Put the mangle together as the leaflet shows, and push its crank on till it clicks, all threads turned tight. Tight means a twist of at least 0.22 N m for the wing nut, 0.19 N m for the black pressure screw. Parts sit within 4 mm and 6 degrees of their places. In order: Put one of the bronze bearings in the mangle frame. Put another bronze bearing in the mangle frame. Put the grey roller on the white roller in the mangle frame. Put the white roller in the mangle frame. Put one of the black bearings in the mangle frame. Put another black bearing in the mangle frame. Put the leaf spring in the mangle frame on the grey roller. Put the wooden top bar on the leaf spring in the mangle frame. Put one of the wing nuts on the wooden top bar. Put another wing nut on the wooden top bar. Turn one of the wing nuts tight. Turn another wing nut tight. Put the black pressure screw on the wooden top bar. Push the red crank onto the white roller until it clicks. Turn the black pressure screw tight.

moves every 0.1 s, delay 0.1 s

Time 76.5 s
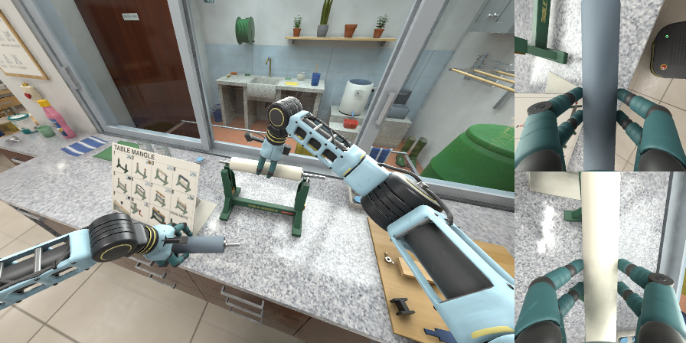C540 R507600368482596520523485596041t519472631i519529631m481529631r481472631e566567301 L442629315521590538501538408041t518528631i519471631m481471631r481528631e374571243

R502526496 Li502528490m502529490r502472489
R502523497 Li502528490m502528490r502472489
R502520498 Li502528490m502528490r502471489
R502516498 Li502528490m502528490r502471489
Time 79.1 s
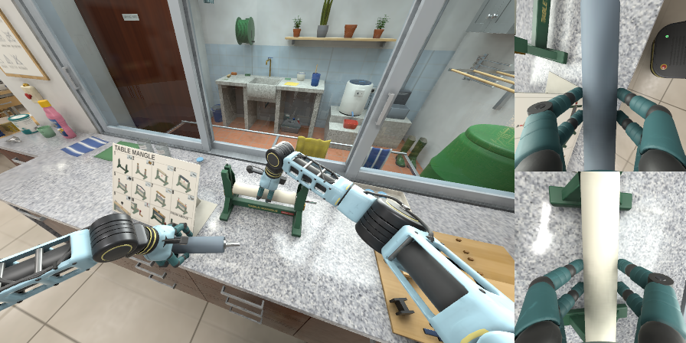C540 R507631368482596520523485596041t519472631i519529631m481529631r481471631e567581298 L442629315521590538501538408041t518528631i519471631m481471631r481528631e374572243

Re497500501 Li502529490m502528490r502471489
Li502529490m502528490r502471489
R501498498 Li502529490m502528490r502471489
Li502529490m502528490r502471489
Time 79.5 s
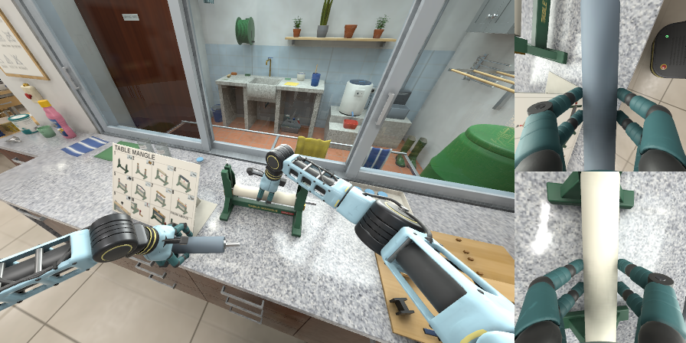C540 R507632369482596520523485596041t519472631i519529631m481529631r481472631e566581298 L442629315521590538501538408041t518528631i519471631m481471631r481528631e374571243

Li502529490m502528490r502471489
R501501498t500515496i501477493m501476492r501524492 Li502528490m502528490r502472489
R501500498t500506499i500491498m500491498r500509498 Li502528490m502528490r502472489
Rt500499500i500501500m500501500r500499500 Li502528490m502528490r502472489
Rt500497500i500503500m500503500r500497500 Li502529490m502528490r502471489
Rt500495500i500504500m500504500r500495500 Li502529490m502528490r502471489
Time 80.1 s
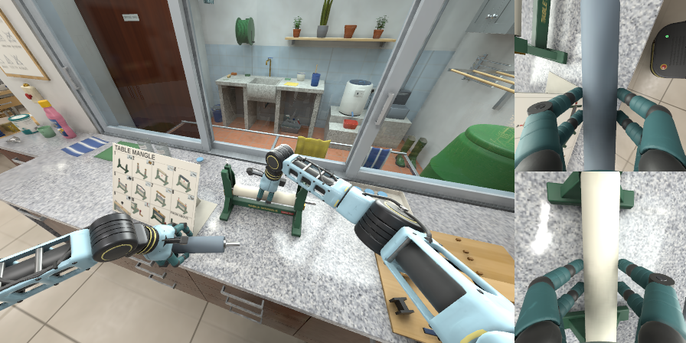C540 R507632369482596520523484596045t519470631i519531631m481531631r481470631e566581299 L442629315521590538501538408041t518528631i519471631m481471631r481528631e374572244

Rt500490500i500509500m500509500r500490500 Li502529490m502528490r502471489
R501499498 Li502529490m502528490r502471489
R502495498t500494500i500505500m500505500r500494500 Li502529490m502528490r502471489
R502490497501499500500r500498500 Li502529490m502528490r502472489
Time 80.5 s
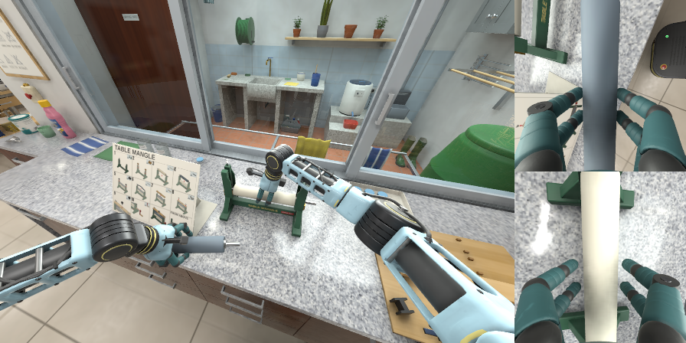C540 R507632369482596520523484596062t519461631i519539631m481539631r481461631e566581298 L442629315521590538501538408041t518528631i519471631m481471631r481528631e374572243

R504483495501498500500 L503497497i502528490m502528490r502472489
R508478491502495499500 L506497497i502528490m502528490r502472489
R515473483503490498500 L515497496500501500500i502529490m502528490r502471489
R523471473505484497500e538494493 L524495495500502500500i502529490m502528490r502471489
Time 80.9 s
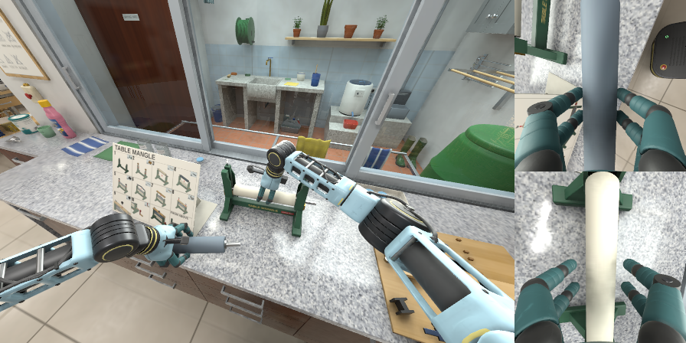C540 R509624366482596521516481597062t519461631i519539631m481539631r481461631e571580298 L444629315521590537501538408041t518528631i519471631m481471631r481528631e375573244

R534473461508477495500e553495486 L536490496500503500500i502529490m502528490r502471489
R542477451510471493500t500505500i500495500m500495500r500505500 L545482498499504500500i502529490m502528490r502471489
R548481443511466491500 L550471504499505500500i502529490m502528490r502471489
R551483438511464490500t500505500i500495500m500495500r500505500 L552461511499506500500i502529490m502528490r502471489
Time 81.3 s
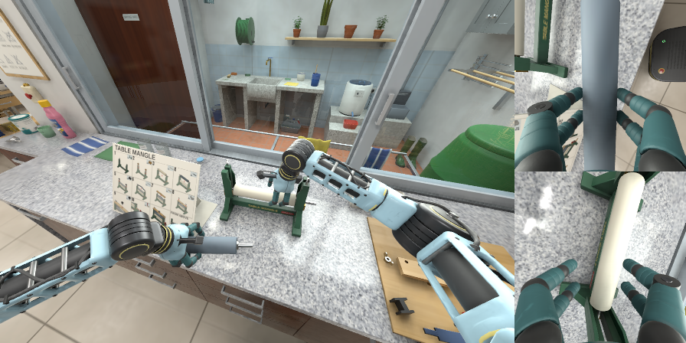C540 R522617351481594528484469594055t519465631i519536631m481536631r481465631e590579292 L458624315523591535497537407041t518528631i519471631m481471631r481528631e381586253

R552484437512463489500t500505500i500495500m500495500r500505500 L551452520500506500500i502529490m502528490r502471489
R552484437512463488500t500507500i500489499m500489499r500511499 L550446527500506500500i502529490m502528490r502472489
R549485440511465488500t500503500i500497500m500497500r500503500 L549444533500506500500i502529490m502528490r502472489
R544486445510468489500t500509499i500487498m500487498r500513498 L548443535500506500500i502529490m502528490r502472489
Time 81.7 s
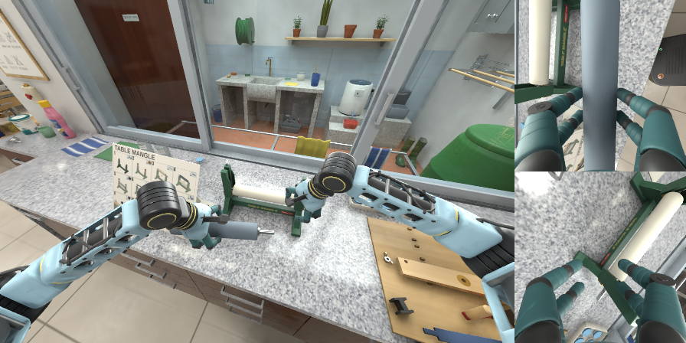C540 R536612334481592533449462577042t519470631i519529631m481529631r481471631e610575275 L471610323524591533491536407041t518528631i519471631m481471631r481528631e396592273

R536489454507474491500t500499500i500503500m500503500r500497500 L547445537500506500500i502529490m502528490r502471489
R527492465505480493500 L547448539500506500500i502529490m502528490r502471489e550465552
R517495477503487495500i500506501m500506501r500494501 L544454544500506500500i502529490m502528490r502471489e546459544
R509497487 L542461549500506499500i502529490m502528490r502471489e545459536
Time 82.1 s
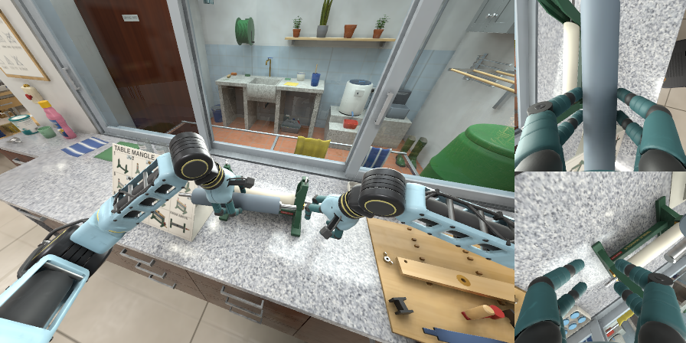C540 R545609322480591536429462559044t519470631i519530631m481530631r481470631e620568261 L487595336526592530485534407041t518528631i519471631m481471631r481528631e413583292

L538471556501506499500i502529490m502528490r502472489e545465527
L534481560501505499500i502529490m502528490r502472489e548469521
R500499498500499500500 L529488559501505499500i502529490m502528490r502471489e545472515
L524493553501504499500i503529490m502528490r502471489e541474510
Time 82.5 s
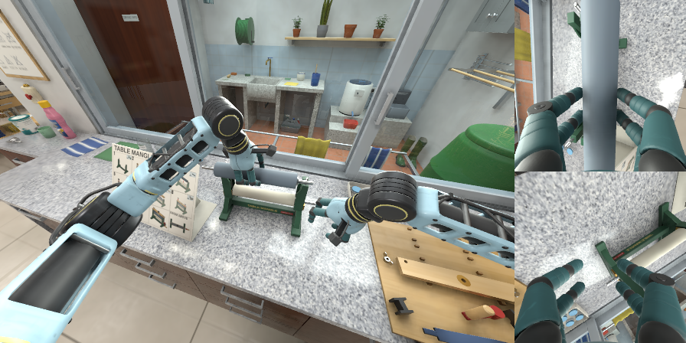C540 R547609320480591536427462557045t519469631i519531631m481531631r481469631e621567259 L500588357528592526478533408041t518528631i519471631m481471631r481528631e429572299

L517496541i503529490m503528490r502471489
L511496529502502499500i503529490m503528490r502472489
L504497517i503529490m503528490r502472489
Li503529490m503528490r503472489
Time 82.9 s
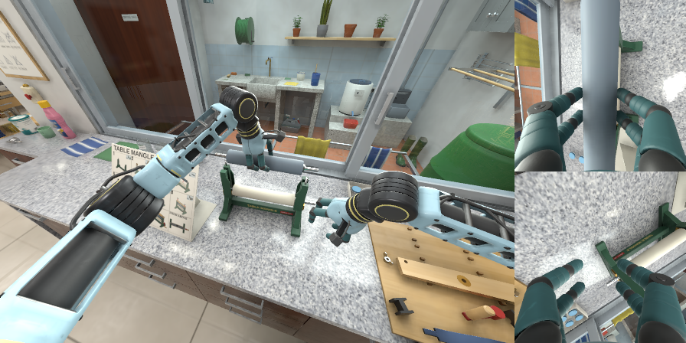C540 R547609320480591536427462556046t519469631i519531631m481531631r481469631e621567258 L505587366529592525475533409041t518528631i519471631m481471631r481528631e439566301

Li503529490m503528490r503471489
Li503529490m503528490r503471489
L498497498501499499500i503529490m503528490r503471489
R499499498 Li503529490m503528490r503472489
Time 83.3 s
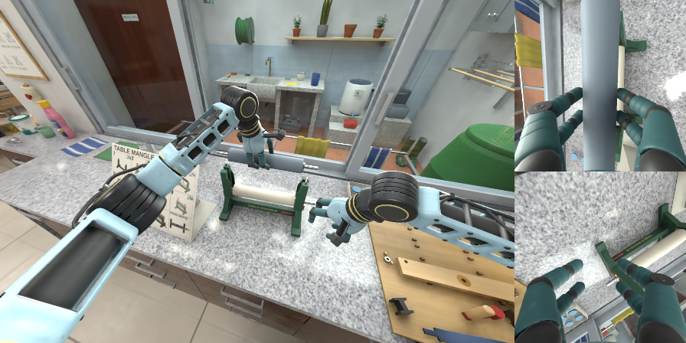C540 R547609320480591536427462556046t519469631i519531631m481531631r481469631e621567258 L505587368529592526476534409041t518528631i519471631m481471631r481528631e440566301

Li503529490m503528490r503472489
Li503529490m503528490r503472489
Li503529490m503528490r503471489
Li503529490m503528490r503471489
R497499498 L497496497i503529490m503528490r503471489
Li503529490m503528490r503471489
L497496497i503529490m503528490r503472489
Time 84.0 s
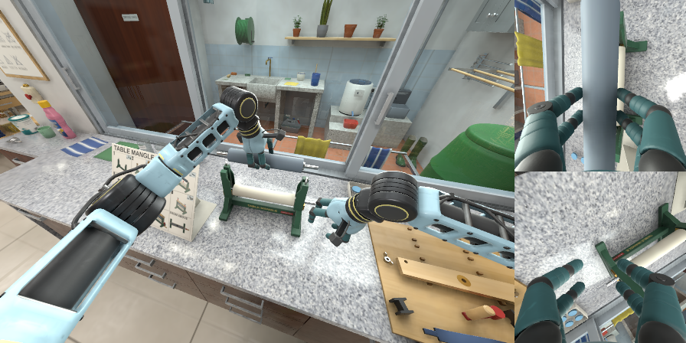C540 R546609320480591536427462556046t519469631i519531631m481531631r481469631e621567259 L505587368530592527476534409041t518528631i519471631m481471631r481528631e439566301

Lt499482495i503529490m503528490r503472489
Li503529490m503528490r503472489
Li503529490m503528490r503471489
Lt500482495i503529490m503528490r503471489
L498498498i503529490m503529490r503471489
L498501499i503529490m503529490r503472489
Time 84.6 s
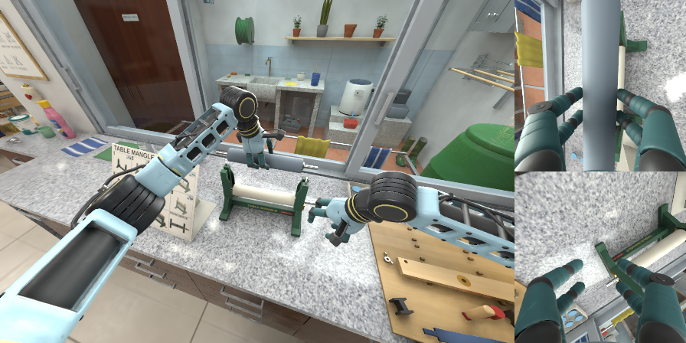C540 R546609320480591536427462556046t519469631i519531631m481531631r481469631e621567259 L504587368530592527476534409041t518528631i519471631m481471631r481528631e439566301

L498506499i503529490m503529490r503472489
L499513500500499499500i503529490m503528490r503472489
L499519500i503529490m503528490r503472489
L498525499i503529490m503528490r503472489
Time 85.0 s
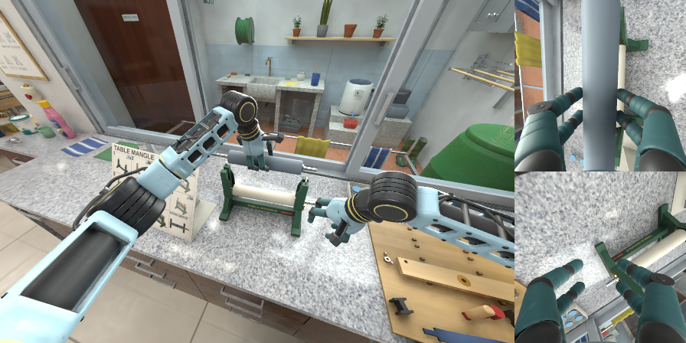C540 R546609320480591536427462556046t519469631i519531631m481531631r481469631e621567259 L505593368530592527477534409041t518528631i519471631m481471631r481528631e439568301

L498528499i503529490m503529490r502471489
L498530498i503529490m503529490r502471489
L499530498i503529490m502529490r502471489
L499529497i502529490m502528490r502472489
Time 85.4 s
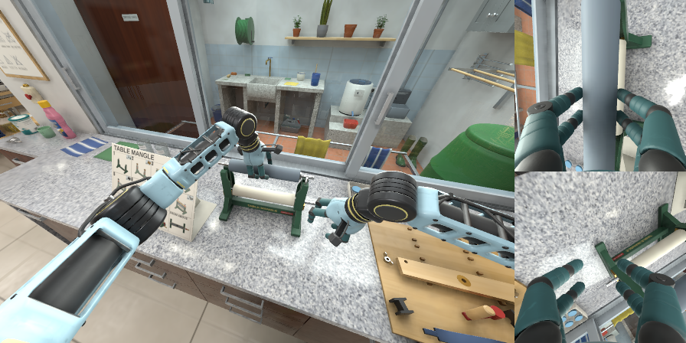C540 R546609320480591536427462556046t519469631i519531631m481531631r481469631e621567259 L504602369530592527477534409041t518528631i519471631m481471631r481528631e438574300

L499526497i502529490m502528490r502472489
L498524497i502529490m502528490r502472489
L498522497i502529490m502528490r502472489
L498520498i502529490m502528490r502471489
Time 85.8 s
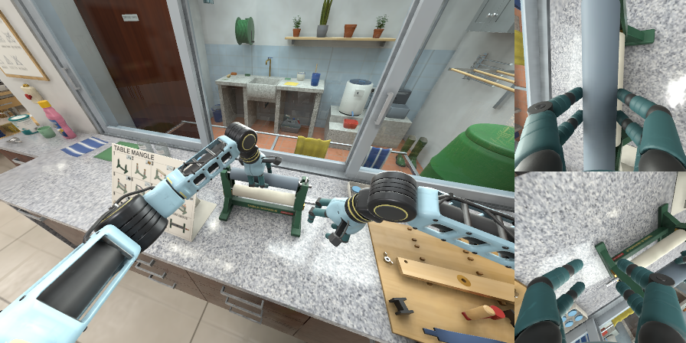C540 R546609320480591536427462556046t519469631i519531631m481531631r481469631e621567259 L504613369530592527477534409041t518528631i519471631m481471631r481528631e437578298

L498518498i502529490m502529490r502471489
L498516498i502529490m502528490r502471489
L499512497i502529490m502528490r502471489
L499508497i502529490m502528490r502472489
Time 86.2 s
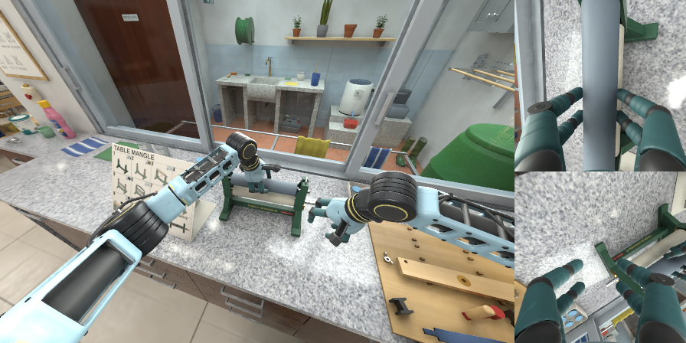C540 R546609320480591536427462556046t519469631i519531631m481531631r481469631e621567259 L504618369530592527477534409041t518528631i519471631m481471631r481528631e437581297

L498504498i502529490m502528490r502472489
L498500498i502529490m502528490r502472489
Li502529490m502528490r502471489
Li502529490m502529490r502471489
Li502529490m502529490r502471489
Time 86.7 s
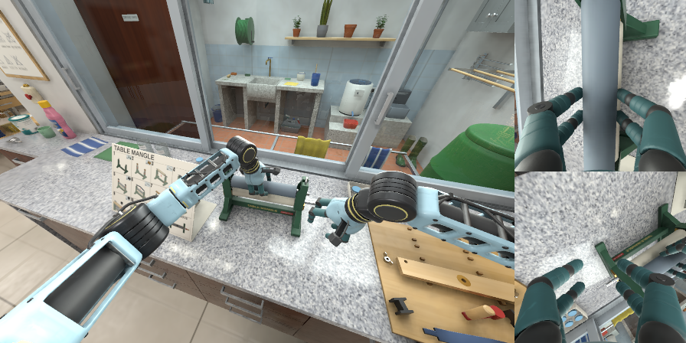C540 R546609320480591536427462556046t519469631i519531631m481531631r481469631e621567259 L504620369530592527477534409041t518528631i519471631m481471631r481528631e437582297

Li502529490m502529490r502471489
L499500498t500484496i502525492m502525493r502475492
R499499498499503501500 L499499498t500493499i501511498m501511498r501489498
R499500498499508502500 Lt500501500i500499500m500499500r500501500
R499503499497515505500 L499498498t500503500i500497500m500497500r500503500
R499505499496523508500 Lt500505500i500496500m500495500r500504500
R499507499494532511500 Lt500509500i500491500m500491500r500509500
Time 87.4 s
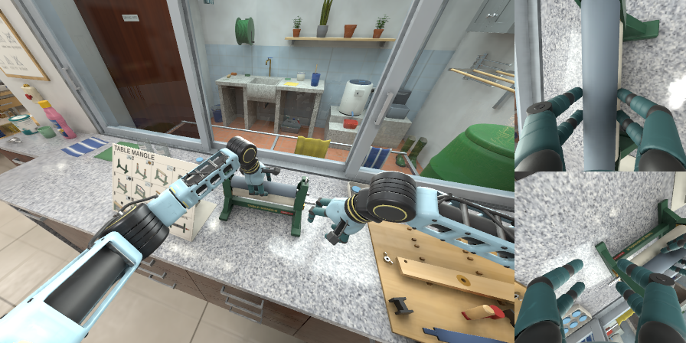C540 R546609321481591536434461564046t519469631i519531631m481531631r481469631e621567260 L504620369530591527477534409046t518531631i519468631m481468631r481531631e437582297

R499509499493540514500 Lt501508500i500493500r500509500
R498510499492545516500e499504502 L499497499m500495500r500507500
R498511499492548517500 L498494499r500503500
R498511499492550518500 L497489498
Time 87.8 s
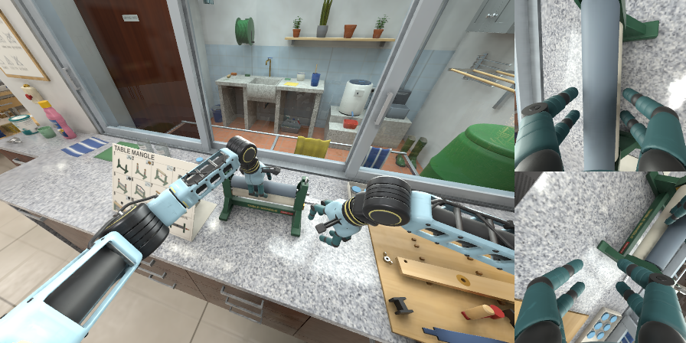C540 R546613321483591537482460590046t519469631i519531631m481531631r481469631e620569260 L504619369530591527477534409061t519539631i519461631m481461631r481539631e437582298

R499511499492550518500 L495484495500499500500
R499510499492548518500 L489481489499497500500e486495501
R499509498493544517500 L481480483499494499500
R499507498494537514500 L470485473499492499500
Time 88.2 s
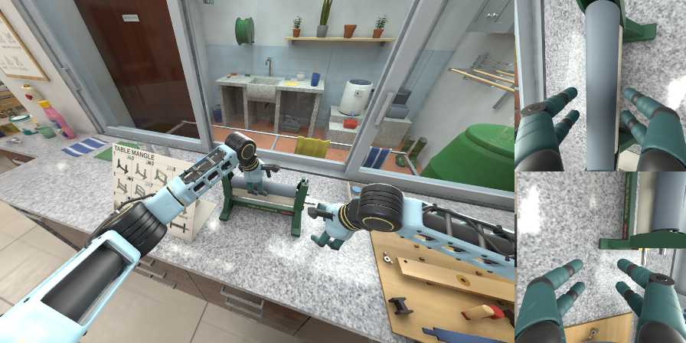C540 R546617321484591537533469589046t519469631i519531631m481531631r481469631e619571260 L503615367530591527479534408062t519539631i519461631m481461631r481539631e433581298

R498506499496529511500 L460492465498489499500
R498504499497520507500 L451499457498487499500
R498502499499512504500 L446504452497485498500t500496500i500503500m500503500r500496500
L443507449497484498500t500495500i500505500m500505500r500495500
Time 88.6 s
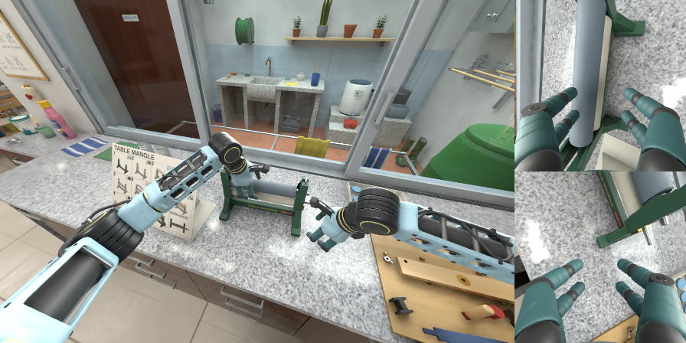C540 R546619321485591538562479575046t519469631i519531631m481531631r481469631e619573260 L490612357528591530491534406062t519539631i519461631m481461631r481539631e417586291

L441508448497483498500t500495500r500495500
L441509447497483498500t500495500i500505500m500505500r500495500
L441510447497483498500t500498500r500497500
L443510448497484498500t500489498i500516497m500516497r500484497e445492446
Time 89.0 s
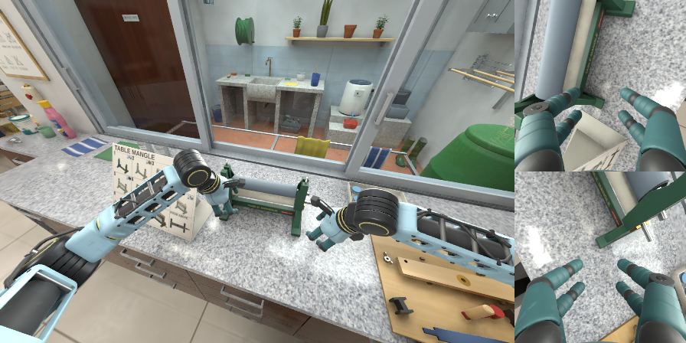C540 R546619321485591538565480573046t519469631i519531631m481531631r481469631e619573260 L469615339524591534513532406050t519533631i519467631m481467631r481533631e398590277

L444509449497484498500t500497500i500505499m500504499r500496499
L449508453497485498500t500500501i500499500m500500501r500500501
L456507459498487499500t500504501i500494501m500495501r500505501
L466506468498490499500r500504501
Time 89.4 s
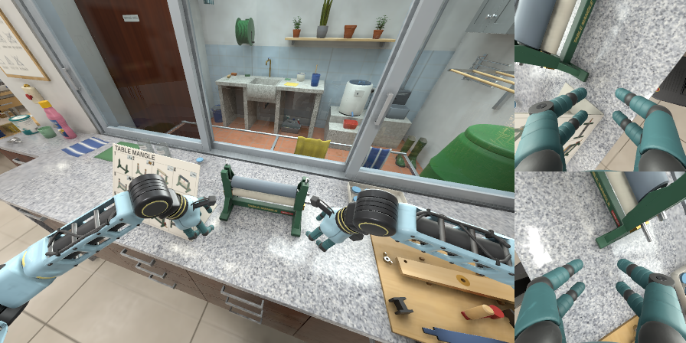C540 R546619321485591538565480573046t519469631i519531631m481531631r481469631e620573261 L452618324521591536529530409044t519530631i519471631m481471631r481529631e382584259

R501500499 L476504477
L485502486499496500500
L493501493499498500500
hold
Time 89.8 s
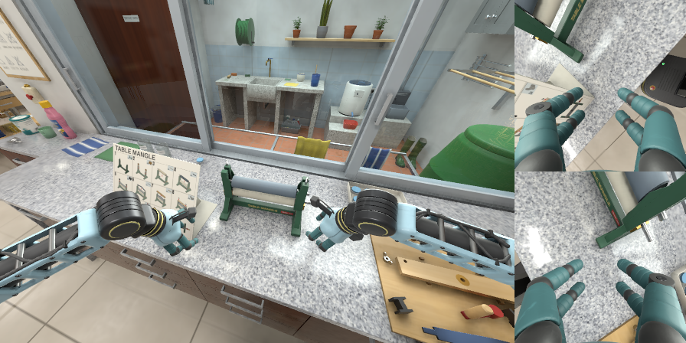C540 R546619321485591538565480573046t519469631i519531631m481531631r481469631e620573261 L446619319519591537535529411046t519531631i519469631m481469631r481531631e376577251

L499500498
hold
hold
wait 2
R501500499 L501500500
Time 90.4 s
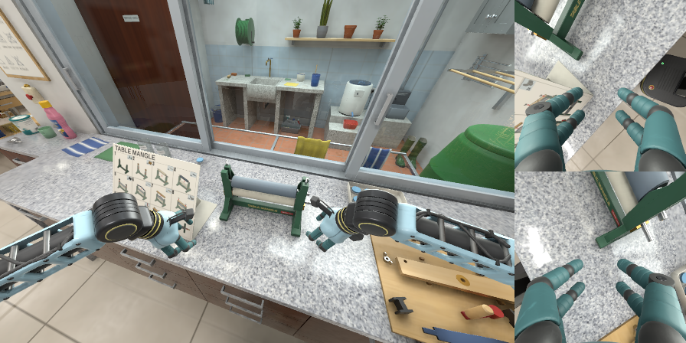C540 R546619321485591538565480573046t519469631i519531631m481531631r481469631e620573261 L446619318519591536535528411046t519531631i519469631m481469631r481531631e376577251

hold
hold
hold
hold
B500498499
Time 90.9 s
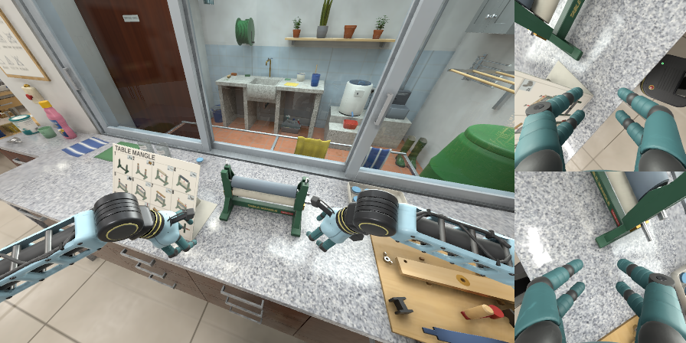C540 R546619321485591538565480573046t519469631i519531631m481531631r481469631e620573260 L446619318519591536535528411046t519531631i519469631m481469631r481531631e376578251

B498492496
B494482490
B491472484
B488462478
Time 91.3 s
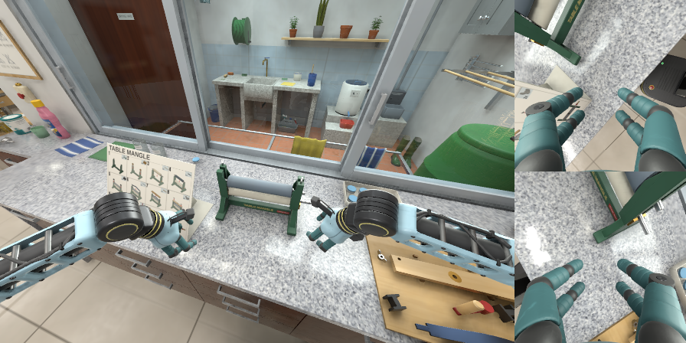C540 R547619321486591538565479573046t519469631i519531631m481531631r481469631e622573259 L447619318519591536535528411046t519531631i519469631m481469631r481531631e379578250

R506500498 B486453474
B483446470
B481441467
B480438465
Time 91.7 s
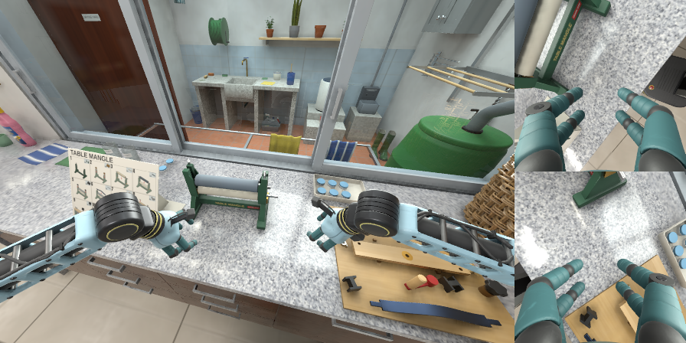C540 R547619321486591538565480573046t519469631i519531631m481531631r481469631e616573262 L446619318519591536535528411046t519531631i519469631m481469631r481531631e373578250

B480437464
B480438464
B480440465
B482443468
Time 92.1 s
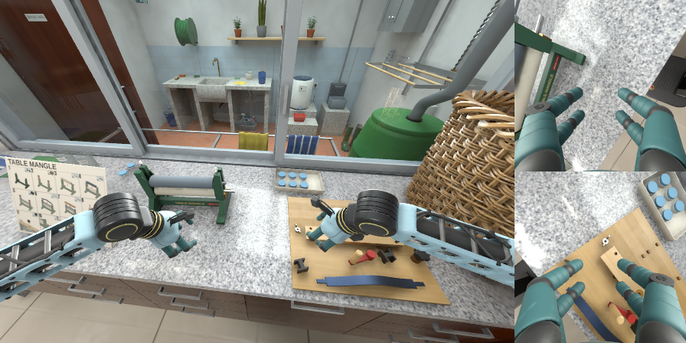C540 R546619321485591538565480573046t519469631i519531631m481531631r481469631e619573260 L446619318519591536535528411046t519531631i519469631m481469631r481531631e376577251

B484449472
L498500499 B487457476
B489466480
B492476486
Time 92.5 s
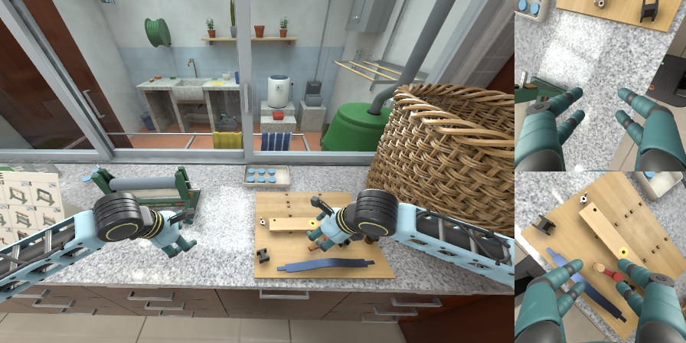C540 R546619322485591538565480573046t519469631i519531631m481531631r481469631e618573261 L445619319518591536535528411046t519531631i519469631m481469631r481531631e374577251

B496487492
hold
hold
hold
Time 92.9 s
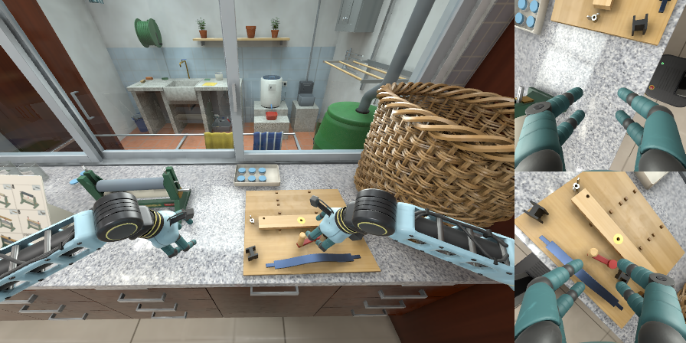C540 R546619322485591538565480573046t519469631i519531631m481531631r481469631e619573261 L446619319519591536535528411046t519531631i519469631m481469631r481531631e376577251

hold
hold
R506501501500503501500 L507500498500500500500
R510504505500506502500 L512502499499500499500
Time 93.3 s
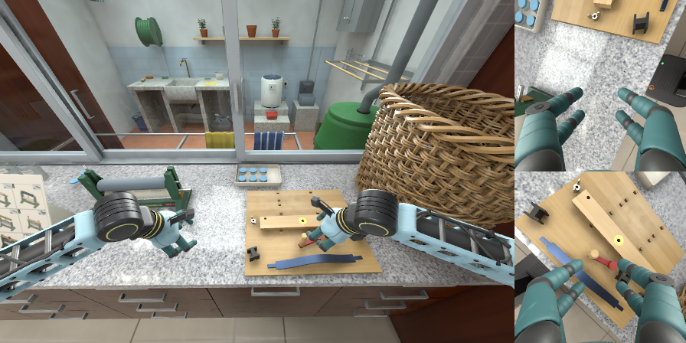C540 R547619322485591538565480573046t519469631i519531631m481531631r481469631e620573260 L446619318519591536535528411046t519531631i519469631m481469631r481531631e376578251

R517508511499512504500 L521505500497501497500
R524512516498518507500 L530507500496501496500
R533516521498524509500 L543509500494502494500
R540519524498528511500 L554511500493502494500
